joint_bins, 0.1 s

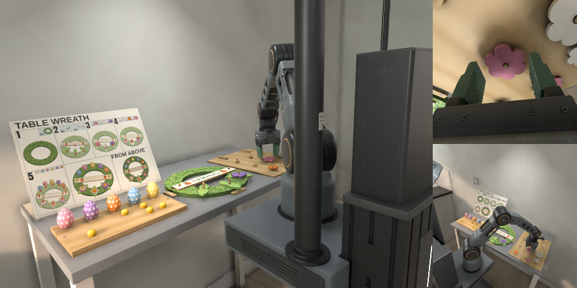R joints 35 32 96 0 51 -11, 457 -276 34, 0 0 -100, -40 -91 0, 62. Torso joints 454. Base. Camera -385 625 347, 78 -58 -21, -61 -79 -6

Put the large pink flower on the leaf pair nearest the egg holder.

128 129 128 128 126 128 169 128 128 128 128
